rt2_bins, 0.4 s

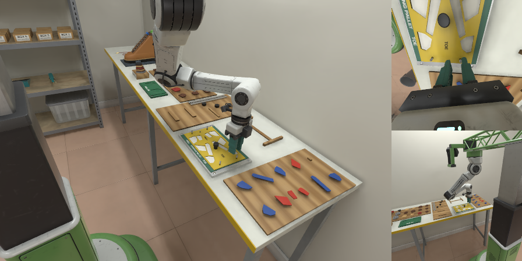R 545 -74 919, 0 -1 -100, 99 14 0, 25. Base. Camera 20 -512 1450, 50 66 -57, 82 -57 5

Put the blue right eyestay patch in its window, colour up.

0 148 45 127 129 128 189 187 128 128 128
